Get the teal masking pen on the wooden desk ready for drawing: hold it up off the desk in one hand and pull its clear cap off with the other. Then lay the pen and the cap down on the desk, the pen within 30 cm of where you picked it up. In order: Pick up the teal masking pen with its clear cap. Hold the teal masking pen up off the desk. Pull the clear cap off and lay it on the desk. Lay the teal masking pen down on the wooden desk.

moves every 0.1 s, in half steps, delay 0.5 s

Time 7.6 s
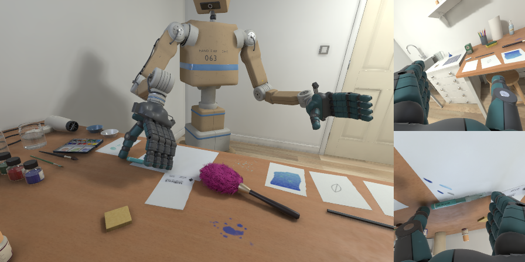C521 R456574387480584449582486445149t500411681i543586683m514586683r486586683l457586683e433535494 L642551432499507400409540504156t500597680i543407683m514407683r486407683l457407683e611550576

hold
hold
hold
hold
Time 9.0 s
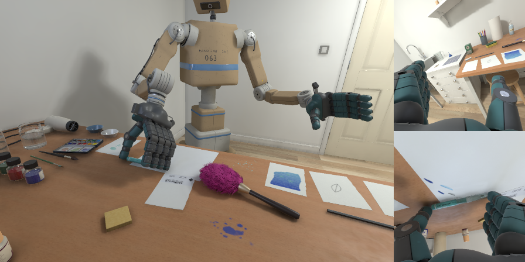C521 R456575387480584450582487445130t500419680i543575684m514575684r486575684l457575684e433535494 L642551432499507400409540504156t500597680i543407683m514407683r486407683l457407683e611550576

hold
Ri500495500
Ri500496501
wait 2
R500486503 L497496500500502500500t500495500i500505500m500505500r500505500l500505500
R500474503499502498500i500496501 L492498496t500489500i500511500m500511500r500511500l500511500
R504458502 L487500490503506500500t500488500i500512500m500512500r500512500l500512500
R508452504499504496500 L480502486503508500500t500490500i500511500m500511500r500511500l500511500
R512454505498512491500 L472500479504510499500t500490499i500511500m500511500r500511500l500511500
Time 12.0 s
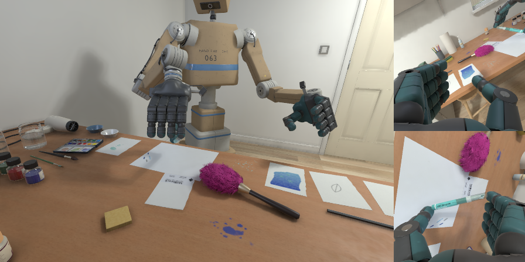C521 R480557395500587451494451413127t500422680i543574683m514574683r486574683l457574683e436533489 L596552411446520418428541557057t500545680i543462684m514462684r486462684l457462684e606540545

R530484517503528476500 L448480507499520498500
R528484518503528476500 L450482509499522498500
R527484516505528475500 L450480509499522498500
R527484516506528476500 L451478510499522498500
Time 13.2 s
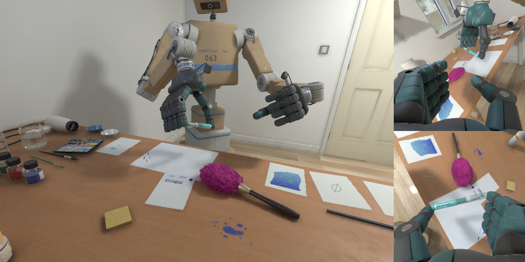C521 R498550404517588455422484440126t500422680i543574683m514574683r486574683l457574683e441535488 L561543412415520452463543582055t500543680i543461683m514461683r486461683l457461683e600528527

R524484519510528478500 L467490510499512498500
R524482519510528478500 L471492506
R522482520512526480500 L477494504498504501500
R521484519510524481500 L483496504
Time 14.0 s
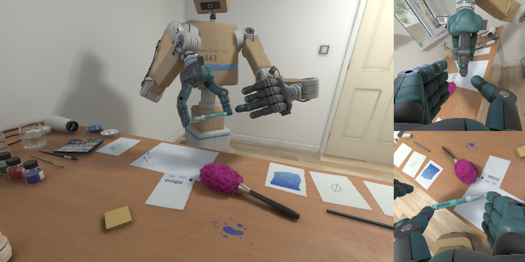C521 R509544411527587458404520480126t500422680i543574683m514574683r486574683l457574683e445536488 L544538416407520470482545587055t500543680i543461683m514461683r486461683l457461683e594521519

hold
R500496503500500500500
hold
hold
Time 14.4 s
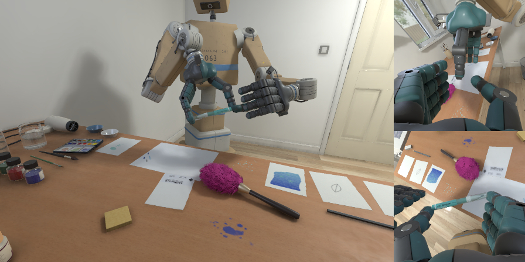C521 R512542414530586460405530494126t500422680i543574683m514574683r486574683l457574683e447536487 L542538416406520471483546587055t500543680i543461683m514461683r486461683l457461683e592519517

hold
R503496503 L501494507
R503498503 L501492510
L501492510
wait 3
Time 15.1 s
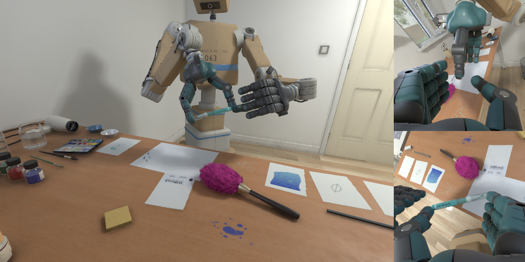C521 R512542414530587460405531495126t500422680i543574683m514574683r486574683l457574683e447536487 L542538416406520471483546587055t500543680i543461683m514461683r486461683l457461683e592520518

hold
hold
Ri500495501
hold
hold
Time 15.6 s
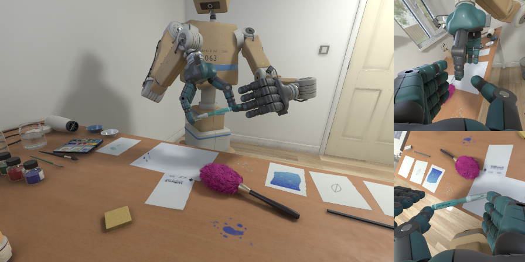C521 R513542414530587460405531495126t500422680i543574683m514574683r486574683l457574683e447536487 L542538416406520471483546587055t500543680i543461683m514461683r486461683l457461683e592521518

L497496503t500496500i500504500m500504500r500504500l500504500
L492498499
L481502496498500501500t500496500i500504500m500504500r500504500l500504500
L474504494t500496500i500504500m500504500r500504500l500504500
L467504492498500501500t500496500i500504500m500504500r500504500l500504500
L464504491t500496500i500504500m500504500r500504500l500504500
L464502494498498501500t500496500i500504500m500504500r500504500l500504500
L467502499t500496500i500504500m500504500r500504500l500504500
L477500501t500496500i500504500m500504500r500504500l500504500
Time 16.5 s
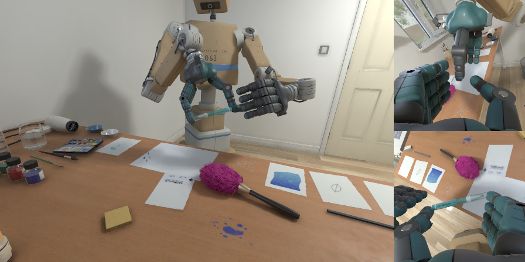C521 R513542414530587460405531495126t500422680i543574683m514574683r486574683l457574683e447536487 L540538415406519471483546587049t500540680i543465683m514465683r486465683l457465683e591519517

L488496502t500496500i500504500m500504500r500504500l500504500
L497496505t500496500i500504500m500504500r500504500l500504500
Lt500496500i500504500m500504500r500504500l500504500
Lt500496500i500504500m500504500r500504500l500504500
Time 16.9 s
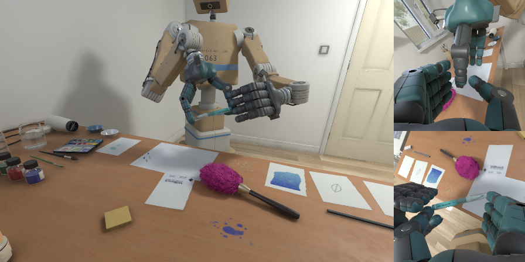C521 R512542414530587460405531495126t500422680i543574683m514574683r486574683l457574683e447536487 L532540412406518471482546587041t500536680i543470683m514470683r486470683l457470683e587515514

L499494508t500496500i500504500m500504500r500504500l500504500
Lt500496500i500504500m500504500r500504500l500504500
Li500504500m500504500r500504500l500504500
Lt500496500i500504500m500504500r500504500l500504500
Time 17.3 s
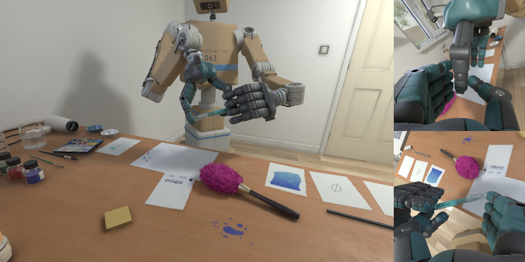C521 R513542414530587460405531495126t500422680i543574683m514574683r486574683l457574683e447536487 L529541411406518471482546587032t500532680i543474683m514474683r486474683l457474683e586514513

Li500504500m500504500r500504500l500504500
Lt500497500i500504500m500504500r500504500l500504500
Lt500496500i500504500m500504500r500504500l500504500
Li500504500m500504500r500504500l500504500
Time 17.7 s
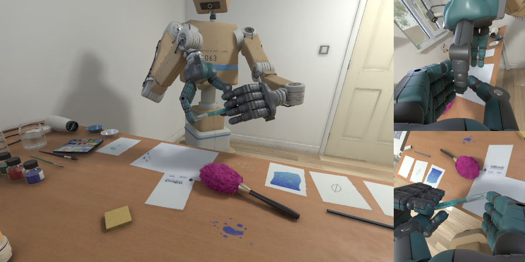C521 R512542414530587460405531495126t500422680i543574683m514574683r486574683l457574683e447536487 L529541411406518471482546587022t500528680i543480683m514480683r486480683l457480683e585514513

Lt500497500i500504500m500504500r500504500l500504500
Lt500497500i500504500m500504500r500504500l500504500
Lt500497500i500504500m500499500r500504500l500504500
Lt500497500i500504500r500504500l500504500
Lt500496499i500501499m500502499r500501499l500501499
Lt500484493i500507497m500507497r500507497l500507497
Lt500478490i500509496m500510496r500510496l500509496
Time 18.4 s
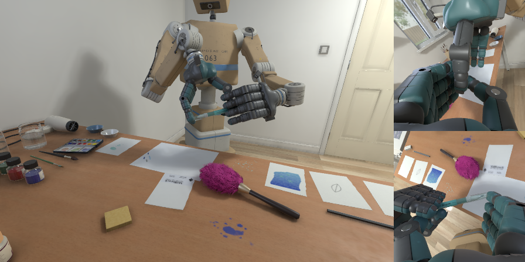C521 R512542414530587460405531495126t500422680i543574683m514574683r486574683l457574683e447536487 L529541411406518471482546587009t500522680i543487683m514487683r486487683l457487683e585514513

hold
Li500509497l500509497
Lt500479490i500509496m500509496r500509496l500509496
Lt500476488i500510496m500511496r500510496l500510496
Lt500473486i500512495m500512495r500512495l500512495
Rt500507502i500496501 Lt500472485
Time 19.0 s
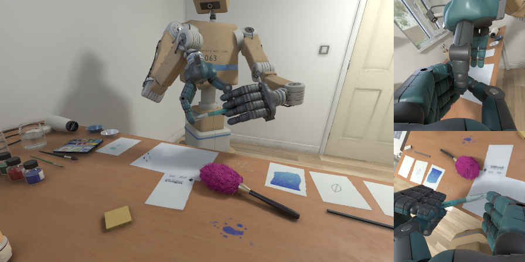C521 R513542414530587460405531495127t500422680i543574683m514574683r486574683l457574683e447536487 L529541411406518471482546587001t500517679i543491683m514491683r486491683l457491682e585514513

Rt500503500i500498500m500499500r500499500l500499500 Li500512495m500512495r500512495l500512495
Rt500499500i500501500m500501500r500501500l500501500 Lt500472485
Lt500474487i500511495m500511495r500511495l500511495
Rt500499500i500502500m500502500r500502500l500502500 Lt500479490i500509496m500509496r500509496l500509496
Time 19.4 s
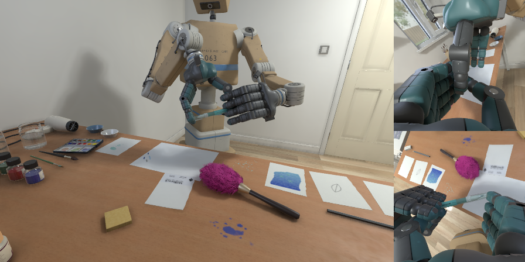C521 R513542414530587460405531495127t500422680i543574683m514574683r486574683l457574683e447536487 L529541411406518470481546587000t500517678i543492682m514491682r486491682l457492682e585514513

Rt500498500i500503500m500503500r500503500l500503500 Lt500481492i500508497m500508497r500508497l500508497
Rt500497500i500505500m500504500r500504500l500504500
Rt500496500 Lt500481491
Ri500502500m500502500r500502500l500502500
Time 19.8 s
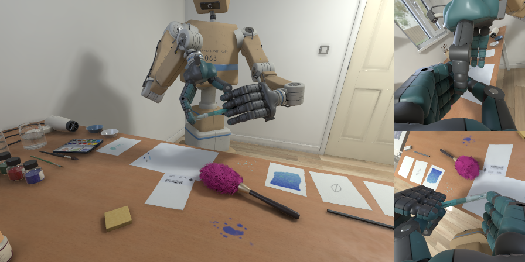C521 R513543414530587460405531495128t500420680i543575683m514575683r486575683l457575683e447536487 L529541411406518470481546587000t500517678i543492682m514492682r486492682l457492682e585514513

Rt500499500
hold
Rt500501500i500501500m500501500r500501500l500501500
hold
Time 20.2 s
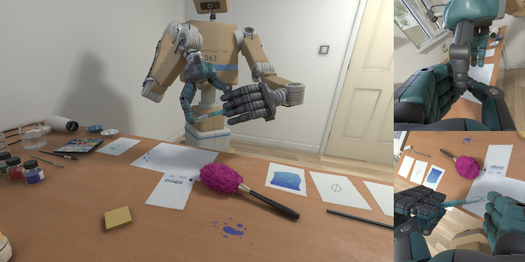C521 R512542414530587460405531495134t500418680i543578683m514578683r486578683l457578683e447536487 L529541411406518470482546587000t500516678i543492683m514491683r486492683l457492683e585514513

R500488506
R496480511
R490464516
R487452522
R484448524
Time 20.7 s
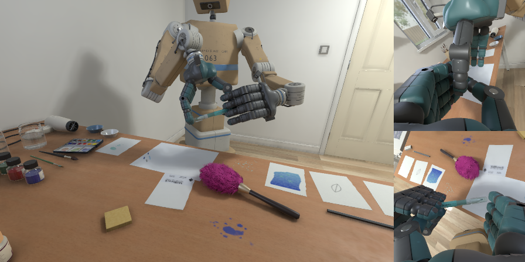C521 R512542414530587460405531495138t500416680i543580683m514580683r486580683l457580683e447536487 L529541411406518471482546587000t500516678i543491683m514491683r486491683l457492683e585514513

R485450526
R490460519
R495474512
R498486507
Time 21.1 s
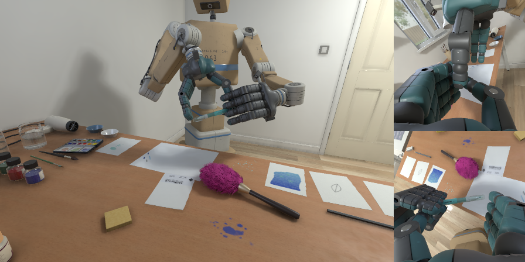C521 R511537416530586460405531495138t500416680i543581683m514581683r486581683l457581683e445534486 L529541411406518471482546587000t500516678i543491683m514491683r486491683l457492683e585514513

hold
hold
R500498503498496501500t500502500i500499500m500499500r500499500l500499500
R498498501497492503500t500508500i500493500m500493500r500493500l500493500
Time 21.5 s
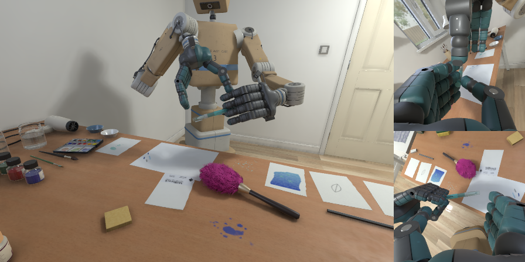C521 R508529421530586460405531495138t500416680i543581683m514581683r486581683l457581683e438527482 L529541411406518471482546587000t500516678i543491683m514491683r486491683l457492683e585514513

R497500497497486505500t500513500i500488500m500488500r500488500l500488500
R496500495495478510500t500513500i500488500m500488500r500488500l500488500
R495502497493474511500t500512500i500488500m500488500r500488500l500488500
R495502497492470512500t500513500i500488500m500488500r500488500l500488500
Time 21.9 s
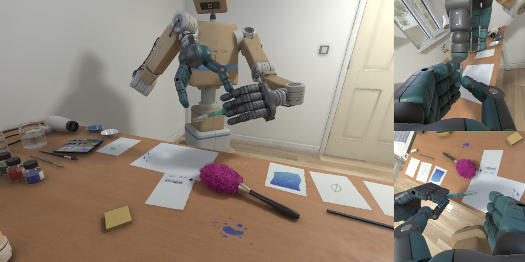C521 R508528421530587460405530494138t500416680i543581683m514581683r486581683l457581683e437526481 L529541411406518471482546587000t500516678i543491683m514491683r486491683l457492683e585514513

R493502495492470512500t500513500i500488500m500488500r500488500l500488500
R493500495493470511500t500512500i500488500m500488500r500488500l500488500
R493502495493470511500t500512500i500488500m500488500r500488500l500488500
R493502495492470512500t500512500i500488500m500488500r500488500l500488500
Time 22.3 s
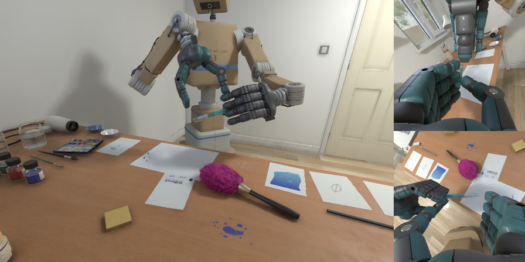C521 R507529420531587461405525481115t500428680i543569683m514569683r486569683l457569683e436525481 L529541411406518471482546587000t500516678i543491683m514491683r486491683l457492683e585514513

R493502495492468512500t500512500i500488500m500488500r500488500l500488500
R493500495491468511500t500512500i500488500m500488500r500488500l500488500
R493500495491470511500t500512500i500488500m500488500r500488500l500488500
R490500495491470511500t500512500i500490500m500490500r500490500l500490500
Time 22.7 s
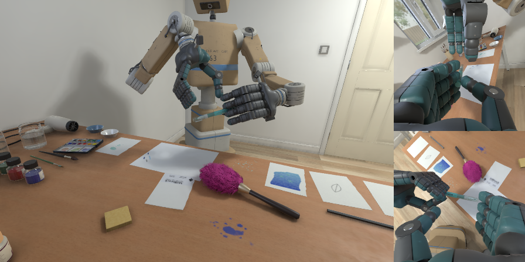C521 R505530418532587464410516458087t500441680i543554683m514554683r486554683l457554683e433524481 L529541411406518471482546587000t500516678i543491683m514491683r486491683l457492683e585514513

R490498495491470511500t500511500i500495500m500495500r500495500l500495500
R492500496492470509500t500505500i500497500m500497500r500497500l500497500
R493500495492470509500t500505500i500498500m500498500r500498500l500498500
R492500494489468509500t500502500
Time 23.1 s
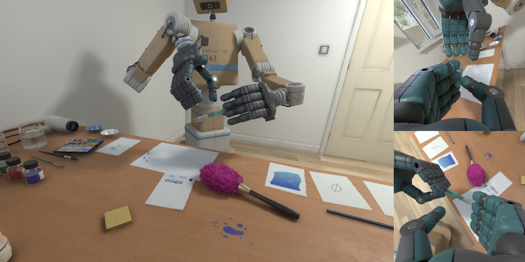C521 R504531417533588466422505437061t500453680i543540684m514540684r486540684l457540684e431522481 L529541411406518471482546587000t500516678i543491683m514491683r486491683l457492683e585514513

R492498494489468509500t500502500
R490498495489470509500t500503500i500499500m500499500r500499500l500499500
R490498495489470509500t500502500i500500501m500500501r500500501l500500501
R490498495489470509500t500501500i500501500m500501500r500501500l500501500
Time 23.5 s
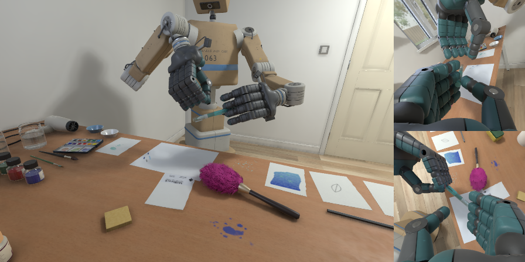C521 R502532415534588468439495421044t500463680i543532684m514532684r486532684l457532684e428520481 L529541411406518471482546587000t500516678i543491683m514491683r486491683l457492683e586514513

R489498493489470509500i500501500m500501500r500501500l500501500
R489498493489470509500
R490498495491470508500
R490496495490470506500i500499500m500499500r500499500l500499500
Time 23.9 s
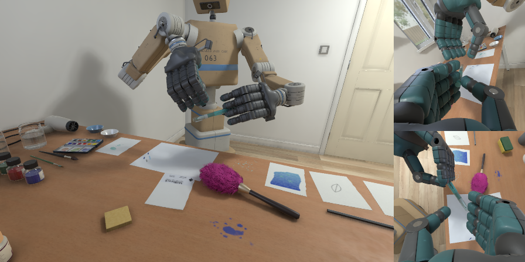C521 R500533413536588469460485410040t500465680i543531684m514531684r486531684l457531684e425518481 L529541411406518471482546587000t500516678i543491683m514491683r486491683l457492683e586514513

R492496496490474506500
R493496498491480505500
R496496498495488504500
R497496500497494503500
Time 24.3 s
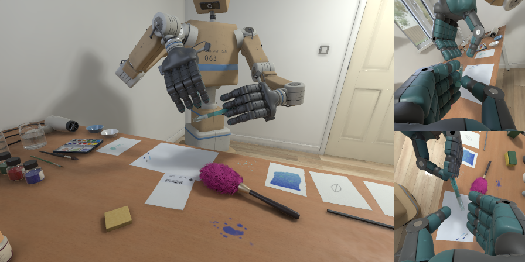C521 R498533411537588471483476404040t500465680i543532684m514532684r486532684l457532684e423516481 L529541411406518471482546587000t500516678i543491683m514491683r486491683l457492683e586514513

hold
hold
hold
R503502500500500500500t500505500i500494500m500494500r500494500l500494500
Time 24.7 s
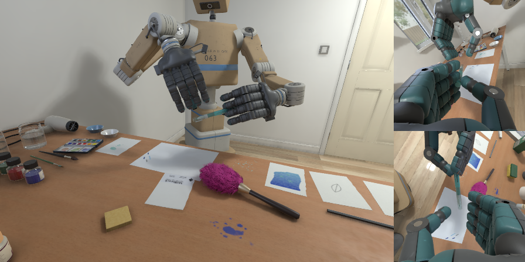C521 R496533410539588472501469405039t500465680i543531684m514531684r486531684l457531684e421514482 L529541411406518471482546587000t500516678i543491683m514491683r486491683l457492683e586514513

R507512496
R514522491t500505500i500494500m500494500r500494500l500494500
R517530489t500505500i500494500m500494500r500494500l500494500
R515532487500498500500t500505500i500495500m500495500r500495500l500495500
R514530491t500505500i500495500m500495500r500495500l500495500
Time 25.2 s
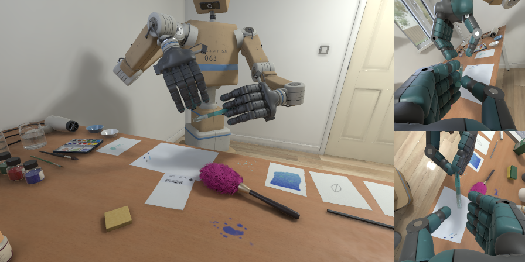C521 R496533409539588472503468405039t500465680i543531684m514531684r486531684l457531684e421514482 L529541411406518471482546587000t500516678i543491683m514491683r486491683l457492683e586514513

R509520495t500505500i500495500m500495500r500495500l500495500
R506510498t500505500i500495500m500495500r500495500l500495500
Rt500505500i500495500m500495500r500495500l500495500
Rt500505500i500495500m500495500r500495500l500495500
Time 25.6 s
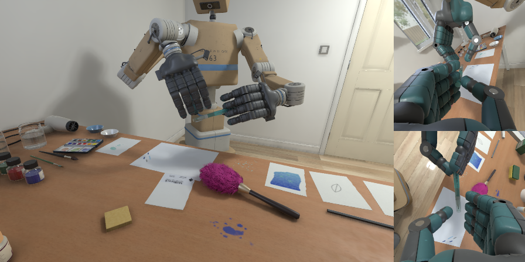C521 R498539407539588472503469405027t500470680i543524684m514524684r486524684l457524684e425519482 L529541411406518470482546587000t500516678i543491683m514491683r486491683l457492683e586514513

Rt500499500i500494500m500494500r500499500l500494500
Rt500499500i500494500m500494500l500494500
Ri500494499m500494499l500494499
Rt500508498i500497499m500497499r500497499l500497499
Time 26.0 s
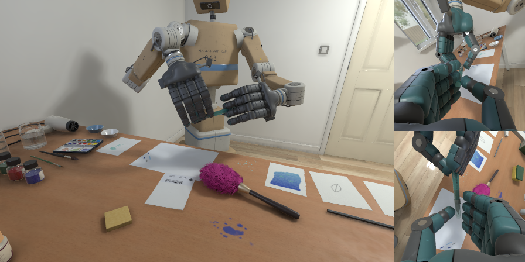C521 R500544405539588473504469405016t500476680i543518684m514518684r486518684l457518684e429523482 L529541411406518470482546587000t500516678i543491683m514491683r486491683l457492683e586514513

Rt500521491i500492496m500492496r500493496l500492496
Rt500533484i500487494m500487494r500488494l500487494
Rt500535482i500486493m500486493r500486493l500486493
Rt500533483
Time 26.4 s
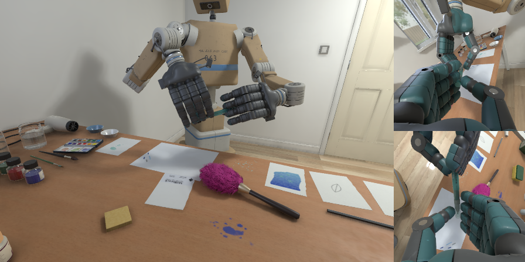C521 R500544405539588473504469405012t500475681i543513684m514513684r486513684l457513684e430523482 L529541411406518470482546587000t500516678i543491683m514491683r486491683l457492683e586514513

Rm500486494 Lt500480491i500509496m500509496r500509496l500509496
Lt500477489i500511495m500511495r500511495l500511495
Lt500481491i500509496m500509496r500509496l500509496
Lt500482492
hold
Lt500479489i500510495m500510495r500510495l500510495
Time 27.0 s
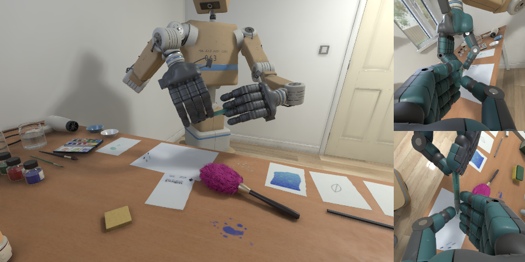C521 R500544405539588473505469405007t500478679i543511683m514511683r486511683l457511683e430523482 L529541411406518470482546587000t500516678i543491683m514491683r486491683l457492683e586514513

Lt500474486i500512494m500512494r500512494l500512494
R498496501 Lt500473485i500513494m500513494r500513494l500513494
R496498501
R490498501
R483500499
R475502498
R466506494
R457508492
R464506494 Lt500477489i500511495m500511495r500511495l500511495
R465506496 Lt500482492i500509496m500509496r500509496l500508496
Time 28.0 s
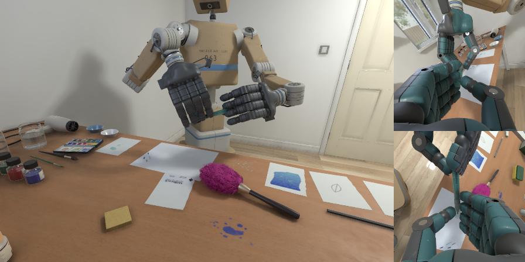C521 R500544405540588473505468405007t500478679i543511683m514511683r486511683l457511683e429522483 L528541411406518470482546587000t500515678i543492683m514492683r486492683l457492683e585514513

R469502497 Li500508496r500508496
R480500501 Lt500482492
R488498502
hold
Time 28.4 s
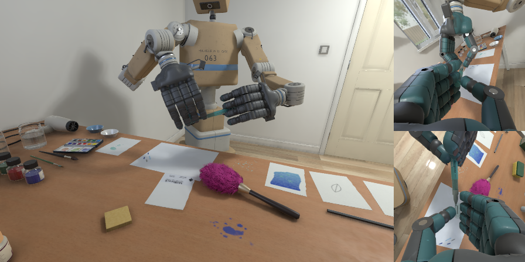C521 R494546403540588473504469405007t500478679i543511683m514511683r486511683l457511683e424520484 L529541411406518470482546587000t500515677i543492683m514492683r486492683l457492683e586514513

hold
hold
R493498501500498503500t500528487i500488495m500487494r500488495l500488495
R483502499501498507500t500523490i500490496m500490495r500490496l500490496
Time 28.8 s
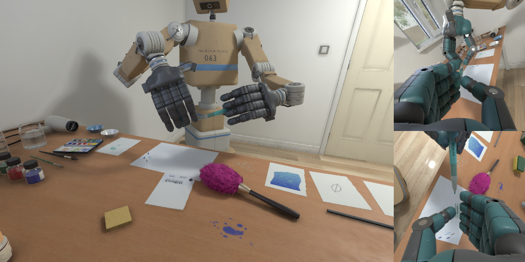C521 R487547402540588473504469405007t500478679i543511683m514511683r486511683l457511683e418517486 L529541411406518471482546587000t500515678i543491683m514491683r486491683l457491683e586514513

R468504496503498510500t500520493i500492497m500491497r500492497l500492497
R455506493503496513500t500518493i500493497m500492496r500493497l500493497
R444508492506494516500t500516494m500492497l500493497
R440510493507492518500t500515494i500494497m500493497r500494497l500494497
R439510499508492519500t500515495l500494498
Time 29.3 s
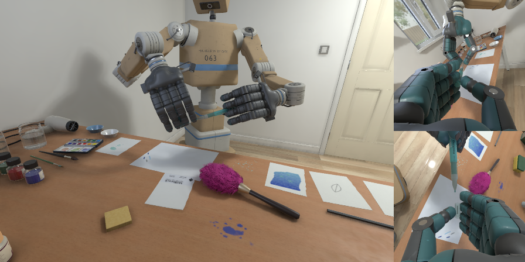C521 R486548402539588473505469405007t500478679i543511683m514511683r486511683l457511683e418517486 L529541411406518471482546587000t500515678i543491683m514491683r486491683l457491683e586514513

R439510505508492519500t500514496i500494498r500494498
R441514513508492519500l500494498
R444520524510494518500t500513496
R449528535511494517500i500494498m500493497
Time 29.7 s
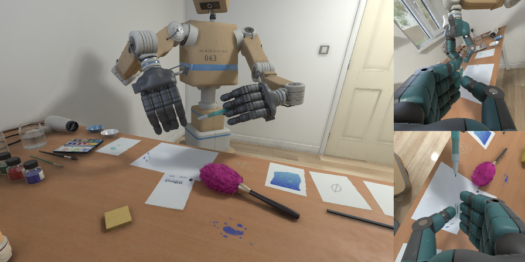C521 R477550400531592477511472405008t500478680i543512683m514512683r486512683l457512683e417514485 L529541411406518470482546587000t500515678i543491683m514491683r486491683l457491683e586514513

R451530541511492517500
R452532546510492518500
R455530546510494515500
R461532541509494514500
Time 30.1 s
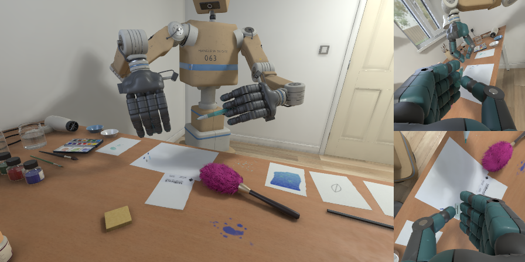C521 R463554400520597484520480404008t500478680i543512683m514512683r486512683l457512683e416512483 L529541411406518471482546587000t500515678i543491683m514491683r486491683l457491683e586514513

R469534534508494512500
R479536525506496508500
R489536515504498505500
R496532508
